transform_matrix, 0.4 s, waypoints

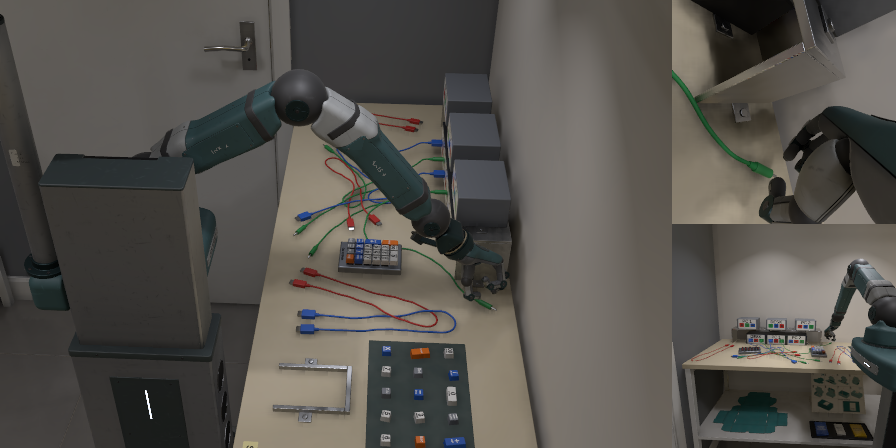R 71 -664 27, -33 -18 -93, 47 -88 0, 13, tips 17 27 107, 17 67 108, 7 43 74. Base. Camera -1231 -417 1184, 80 4 -60, 5 -100 0
matrix: 0.816 0.472 -0.334 0.071 0.438 -0.882 -0.175 -0.664 -0.377 -0.003 -0.926 0.027; gripper: 0.013; thumb: 0.017 0.027 0.107; index: 0.017 0.067 0.108; middle: 0.007 0.043 0.074
base: 0.000 0.000 0.000

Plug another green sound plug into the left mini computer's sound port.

matrix: 0.816 0.471 -0.336 0.070 0.436 -0.882 -0.176 -0.667 -0.379 -0.003 -0.925 -0.002; thumb: 0.018 0.027 0.106
